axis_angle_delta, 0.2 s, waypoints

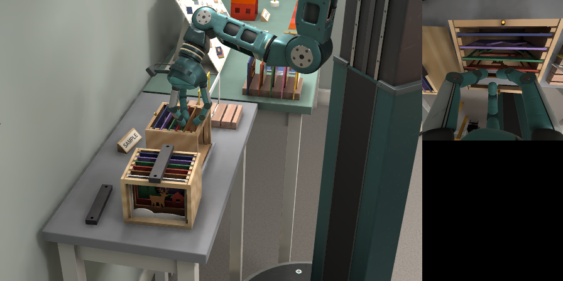R 315 -189 929, 5 8 -100, -94 -34 -7, 21, tips 0 -19 151, 15 8 151, -18 10 152. Base. Camera 897 1056 1673, -40 -76 -51, -89 46 0

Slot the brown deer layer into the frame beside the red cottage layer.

position: 0.1 0.0 1.0; rotation: -0.78 -0.18 0.60 0.4; gripper: 3.9; thumb: 0.0 -1.0 0.1; index: 1.1 0.6 0.2; middle: -0.4 0.2 0.0
base: 0.0 0.0 0.0
